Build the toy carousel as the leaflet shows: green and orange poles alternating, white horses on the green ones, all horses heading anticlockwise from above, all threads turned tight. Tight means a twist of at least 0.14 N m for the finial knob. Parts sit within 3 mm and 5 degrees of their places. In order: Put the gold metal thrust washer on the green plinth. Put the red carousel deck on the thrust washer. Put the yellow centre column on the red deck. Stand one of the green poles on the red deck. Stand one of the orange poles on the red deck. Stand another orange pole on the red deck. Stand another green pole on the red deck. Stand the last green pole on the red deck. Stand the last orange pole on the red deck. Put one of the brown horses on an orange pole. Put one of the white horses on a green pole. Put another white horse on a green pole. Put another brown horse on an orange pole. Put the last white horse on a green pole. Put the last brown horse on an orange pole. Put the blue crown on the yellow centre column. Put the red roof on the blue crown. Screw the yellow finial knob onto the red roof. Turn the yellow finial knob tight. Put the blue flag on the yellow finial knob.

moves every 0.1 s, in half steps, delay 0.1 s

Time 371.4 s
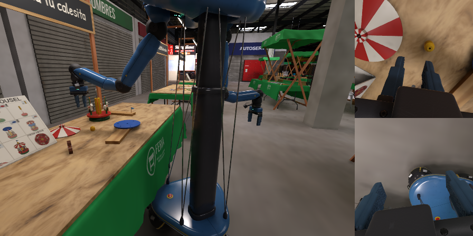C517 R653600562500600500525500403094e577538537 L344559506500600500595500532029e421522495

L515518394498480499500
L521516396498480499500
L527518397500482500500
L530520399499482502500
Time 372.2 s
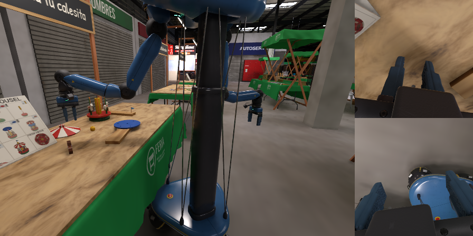C517 R653600562500600500525500403094e577538537 L354568463500600500583500556029e430527480

L532540412498494499500
L527544420
L522542441
L513534466
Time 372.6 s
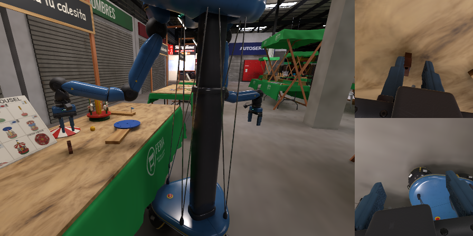C517 R653600562500600500525500403094e577538537 L362576444500600500580500560029e435529474

L505524484
hold
hold
L500498500
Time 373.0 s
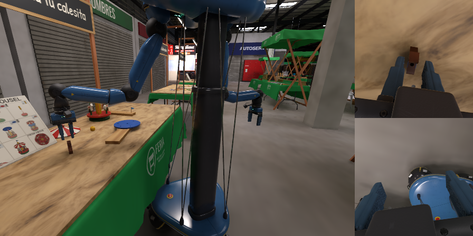C517 R653600562500600500525500403094e577538537 L363582439500600500580500560029e435529473

hold
hold
L500516500
L503530499502498501500
L503532499
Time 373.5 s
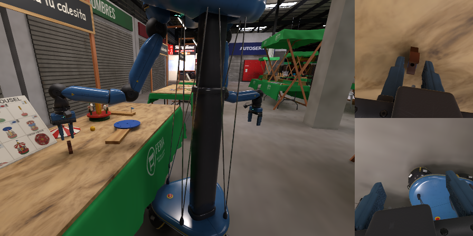C517 R653600562500600500525500403094e577538537 L363584439500600500580500560029e436529473

L500526500500500500470
L500514500
hold
hold
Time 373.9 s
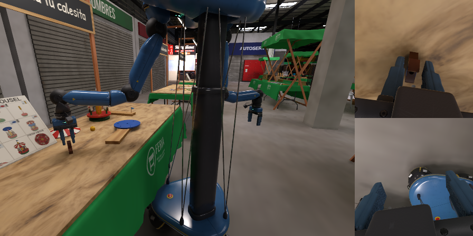C517 R653600562500600500525500403094e577538537 L364589439500600500580500560029e436529473

hold
hold
L500496500
L499484502
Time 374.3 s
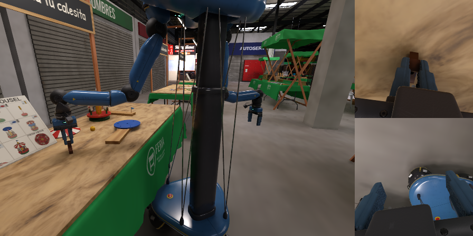C517 R653600562500600500525500403094e577538537 L364589439500600500580500560015e436529473

L497472510
L491468534500506500500
L483472562500514500500
L476480586500524500500
